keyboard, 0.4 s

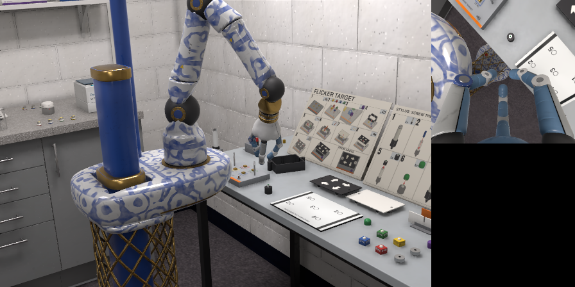R 123 538 1583, -9 93 35, 71 31 -63, 26, tips 0 -21 147, 18 10 147, -18 10 147. Base. Camera 712, -2 29 96, 100 5 0

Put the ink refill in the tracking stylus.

> d46 f7 w95 k10 q13 l10
